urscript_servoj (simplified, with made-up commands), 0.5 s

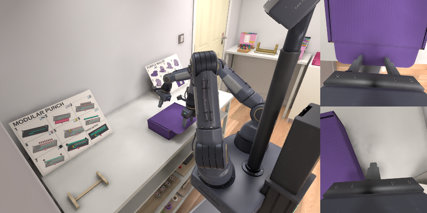R joints -14 64 1 54 -11 51 -68, 672 -10 903, 22 26 -94, 97 -10 20, 0. L joints -53 43 -19 109 -17 37 59, 399 -17 906, 17 3 -98, 15 -99 0, 65. Torso joints 510. Base. Camera -223 629 1594, 69 -49 -54, -61 -79 -6
right: servoj([-0.2467, 1.1093, 0.0113, 0.9484, -0.1857, 0.8920, -1.1847])
right: rq_move(255)
left: servoj([-0.9257, 0.7461, -0.3381, 1.8995, -0.2983, 0.6372, 1.0313])
left: rq_move(105)
set_torso([0.510])
set_base([0.000, 0.000, 0.0000])

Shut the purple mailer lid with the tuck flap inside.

right: servoj([-0.2105, 1.1920, 0.0542, 0.9235, -0.2277, 0.8319, -1.3610])
left: servoj([-0.9251, 0.7468, -0.3382, 1.9008, -0.2980, 0.6347, 1.0319])
set_base([0.000, 0.000, -0.0003])
